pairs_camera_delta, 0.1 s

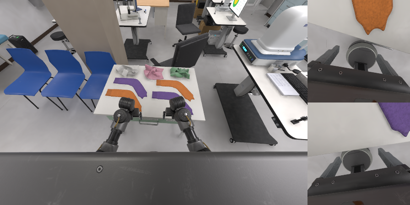R 137 115 776, 0 53 85, 100 0 0, 110. L -155 119 771, 0 53 85, 100 0 0, 110. Base. Camera 1553, 0 -53 -85

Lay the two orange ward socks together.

noop
